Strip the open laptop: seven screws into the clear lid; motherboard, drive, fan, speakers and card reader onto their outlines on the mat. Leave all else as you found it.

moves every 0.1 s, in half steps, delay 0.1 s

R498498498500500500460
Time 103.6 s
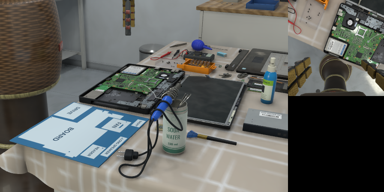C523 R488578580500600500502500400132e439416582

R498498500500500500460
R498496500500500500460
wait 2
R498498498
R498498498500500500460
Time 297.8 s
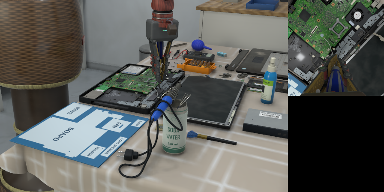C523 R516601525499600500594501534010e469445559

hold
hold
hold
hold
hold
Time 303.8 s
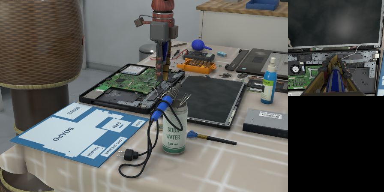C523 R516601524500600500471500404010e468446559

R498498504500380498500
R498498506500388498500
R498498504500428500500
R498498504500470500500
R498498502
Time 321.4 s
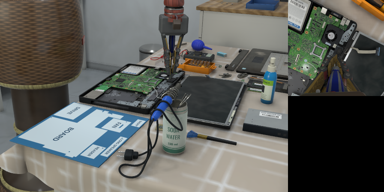C523 R526601544500600500600500498010e475445571

R500496500498620500500
R498496500498620500500
R498496500498620500500
R498496500500620500500
R498498500500618500500
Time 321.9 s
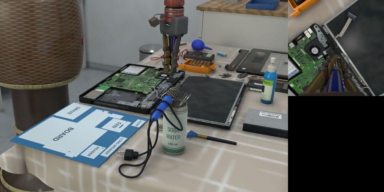C523 R527601544500600500548500412010e475445570

R498498500500618500500
R496496500500620500500
R496494500498620498500
R496496502498620500500
R496496502500620500500
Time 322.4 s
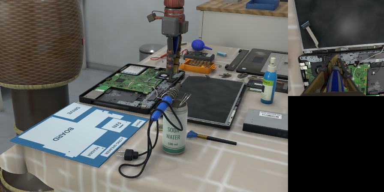C523 R526601543500600500440500420010e474445570

R496498502500620500500
R496496502500620500500
R496496504500620500500
R498496504500620500500
R498496502498620500500
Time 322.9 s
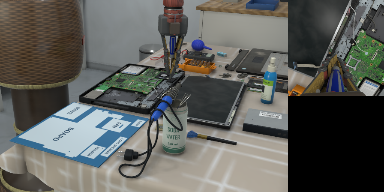C523 R526601543500600500400500502010e474445570

R498496502498620500500
R498496504498620500500
R496496504500620500500
R498498504500612500500
R498498502500574500500
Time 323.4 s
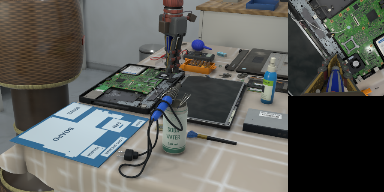C523 R526601544500600500461500592010e474445570

R498500502
hold
R498500502500492498500
R498500502500454498500
R498500500500410500500
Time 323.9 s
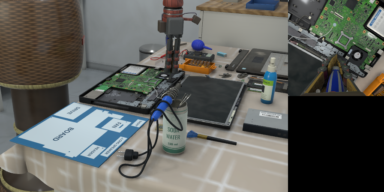C523 R526601544500600500481500598010e474445570

R498500500500384500500
R498500500500380500500
R498500500500380500500
R498500500500378500500
R500500502500378500500
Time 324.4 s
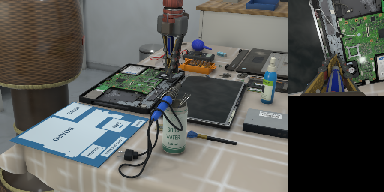C523 R526601543500600500407500536010e474445570

R500500502500378500500
R500500502500378500500
R500500502500378500500
R500500502500378500500
R500500502500378500500
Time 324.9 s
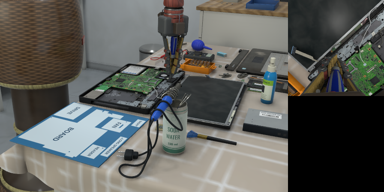C523 R526601543500600499422500437010e475445570

R498500502502378500500
R498500502502378500500
R498500504500378500500
R498500504500378500500
R498500504500378500500
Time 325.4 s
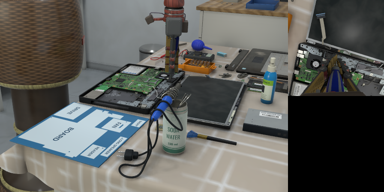C523 R527601544500600500516500401010e475445570

R498500504500378500500
R496500504500378500500
R496500504500378500500
R496500504500378500500
R496500504500378500500
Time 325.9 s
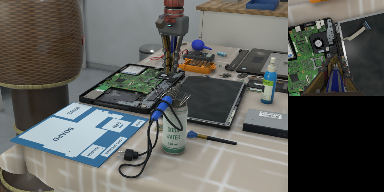C523 R526601544500600500589500455010e475445571

R496500504500378500500
R496500504500386500500
R496500504500426500500
R496500502500468500500
hold
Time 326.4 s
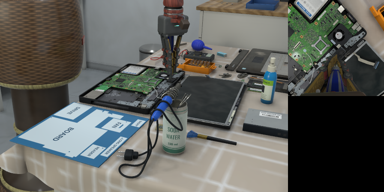C523 R526601544500600499589500546010e474445571

hold
hold
R498496502
R498494502500506500500
R498494502500546500500
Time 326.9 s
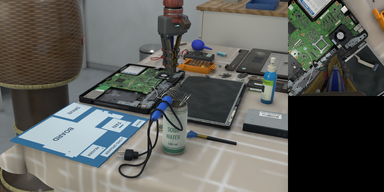C523 R526601544500600500588500547010e474445571

R500494502500590500500
R500494502500614500500
R500496500500618500500
R500496500500620500500
R500496500500620500500
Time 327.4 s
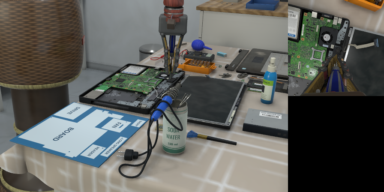C523 R526601544500600500597500478010e474445571

R500496500500620500500
R498496500500620500500
R498496500500620500500
R498496500500620500500
R496496500500620500500
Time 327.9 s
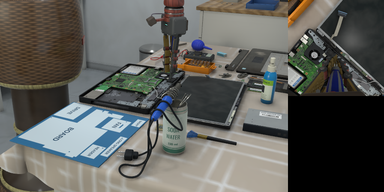C523 R527601544500600500529500404010e474445570

R496496500500620500500
R496496500500618500500
R498496500500618500500
R496496502500620500500
R496496502500620500500
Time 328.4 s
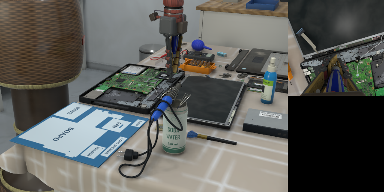C523 R526601543500600500432500427010e474445570

R496496502500620500500
R498496502500620502500
R498496502500620502500
R498496504498620500500
R496496504498620500500
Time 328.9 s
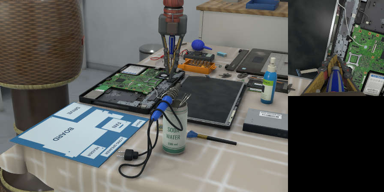C523 R526601543500600500405500532010e474445570

R496496504498620500500
R498498502500620500500
R500498502500612500500
R498498502500574500500
R498498502
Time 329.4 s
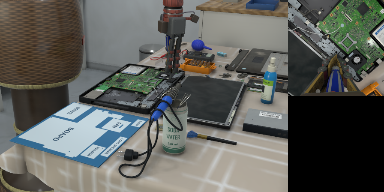C523 R526601544500600500477500597010e474445570

R498500504
R498500504500492500500
R498500502500454500500
R496500500500410500500
R498500500500386500500
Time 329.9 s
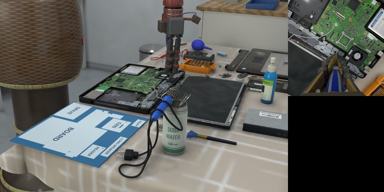C523 R526601544500600500471500596010e474445570

R498500500500380500500
R498500500500378500500
R498500500500378500500
R498500502500378500500
R498500502500378500500
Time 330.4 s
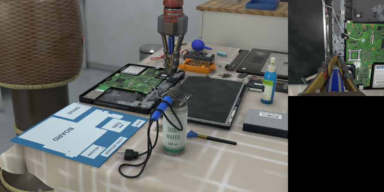C523 R526601543500600499403500526010e474445570

R498500502502378500500
R498500502502378500500
R498500502500378500500
R500500502500378500500
R500500502500378500500
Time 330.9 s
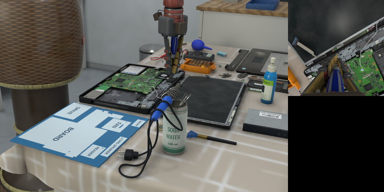C523 R526601543500600500437500422010e474445570

R498500504500378500500
R498500504500378500500
R498500504500378500500
R498500504500378500500
R498500504500378500500
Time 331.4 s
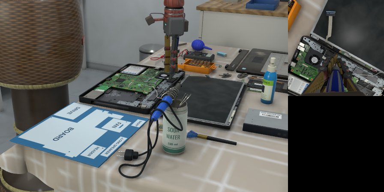C523 R526601544500600500526500403010e475445570

R498500504500378500500
R496500504500378500500
R496500504500378500500
R496500504500380500500
R496500504500378500500
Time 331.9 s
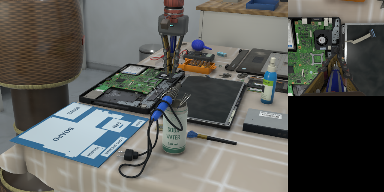C523 R526601544500600500597500474010e474445571

R496500504502386500500
R496500502502424500500
R496500502500468500500
hold
hold
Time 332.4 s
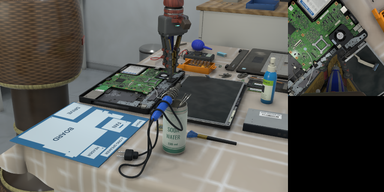C523 R526601544500600500588500547010e474445571

hold
R498496502
R498494502500506500500
R498494502500546500500
R498494502500590500500
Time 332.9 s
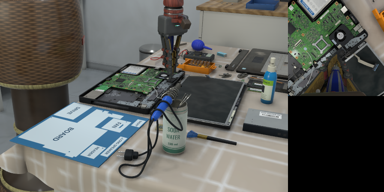C523 R526601544500600500590500543010e474445571

R500496502500614500500
R500496500500618500500
R500496500500618500500
R500496500500620500500
R500496500498620500500
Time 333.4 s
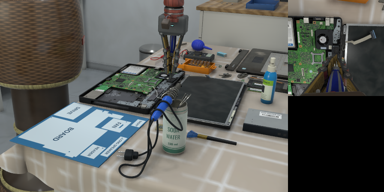C523 R526601544500600500586500449010e474445571

R498496500498620500500
R498496500500620500500
R498496500500620500500
R498496500500620500500
R498496500500620500500
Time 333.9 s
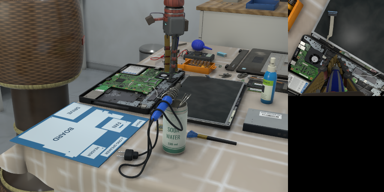C523 R526601544500600500509500400010e474445570

R496496500500620500500
R496496500500620500500
R496496502498620500500
R496496502498620500500
R496496502500620500500
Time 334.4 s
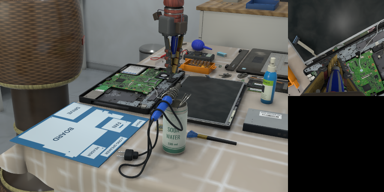C523 R526601543500600500418500443010e474445570

R496496502500620500500
R498496502500620500500
R498496504498618500500
R498496504498618500500
R496496504498620500500
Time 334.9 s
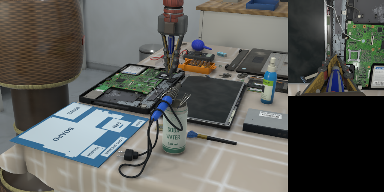C523 R526601544500600500409500542010e474445570

R498496504500620500500
R498498504500612500500
R498498502500574500500
R498500502
hold
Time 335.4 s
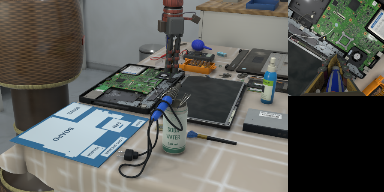C523 R526601544500600500482500598010e474445570

R498500502500492500500
R498500502500454500500
R498500500500412498500
R498500500500386498500
R498500500500380500500
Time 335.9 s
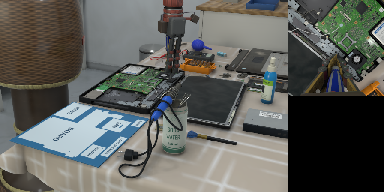C523 R526601544500600500454500589010e474445570

R498500500500378500500
R498500500500378500500
R498500500500378500500
R500500502500378500500
R500500502500378500500
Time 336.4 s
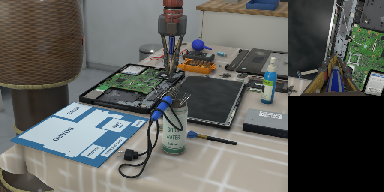C523 R526601543500600500400500505010e474445570

R500500502500378500500
R498500502500378500500
R498500502500378500500
R498500504500378500500
R498500504500378500500
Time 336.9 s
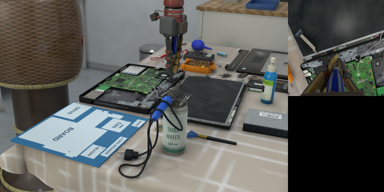C523 R526601543500600500446500416010e474445570

R498500504500378500500
R498500504502378500500
R498500504500378500500
R498500504500378500500
R496500504500378500500
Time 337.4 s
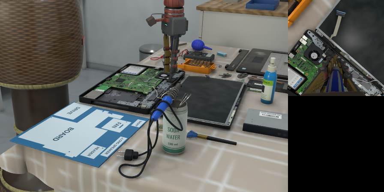C523 R527601544500600500555499416010e474445571

R496500504500380500500
R496500504500380500500
R496500504500378500500
R496500504500378500500
R494500504500386500500
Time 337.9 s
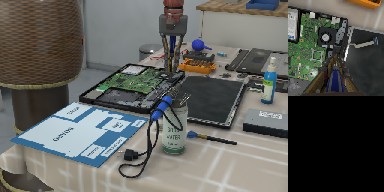C523 R526601544500600500600500495010e474445571

R496500504500424500500
hold
R496500502
hold
hold
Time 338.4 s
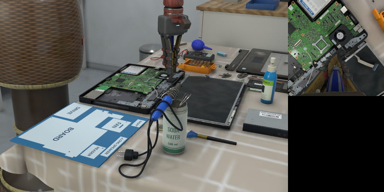C523 R526601544500600500588500547010e474445571

R496496502
R496494502500506500500
R498494502500542500500
R500494502500582500500
R500496502500604500500
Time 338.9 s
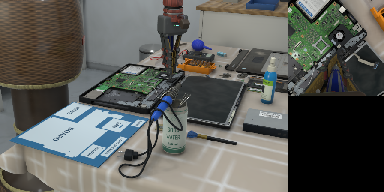C523 R526601544500600500596500529010e474445571

R500496500500610500500
R500496500500610500500
R500496500500610500500
R498496500500610500500
R498496500500610500500
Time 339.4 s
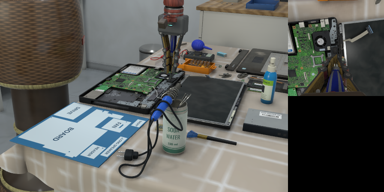C523 R526601544500600500579500439010e474445571

R498496500500610500500
R498496500500610500500
R498496500500612500500
R498496500500612500500
R498496500500610500500
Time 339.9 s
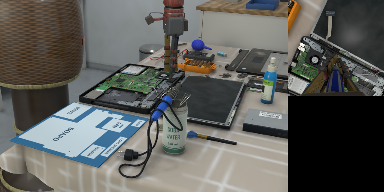C523 R526601544500600500495500400010e474445570

R498496500500610500500
R496496502500610500500
R496496502500610500500
R496496502500610500500
R496496502500610500500
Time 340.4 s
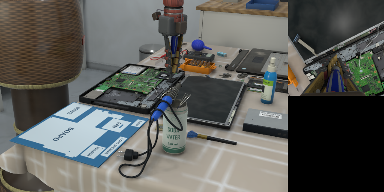C523 R526601544500600500420500439010e474445570

R496496502500610500500
R498496502500612500500
R498496502500612500500
R498496502498610500500
R498496504498610500500
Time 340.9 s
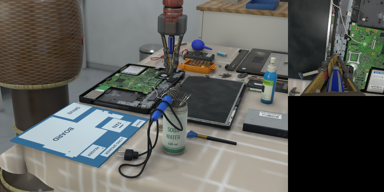C523 R526601544500600500405500532010e474445570

R498496504500610500500
R496496504500610500500
R496498502500604500500
R498498502500568500500
R498500502500528500500
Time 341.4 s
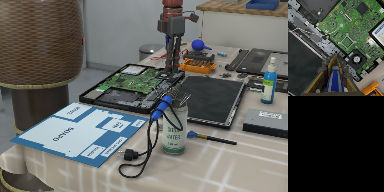C523 R525601544500600500477500597010e474445571

hold
R498500502500492500500
R498500502500454500500
R498500502500410500500
R498500502500386500500
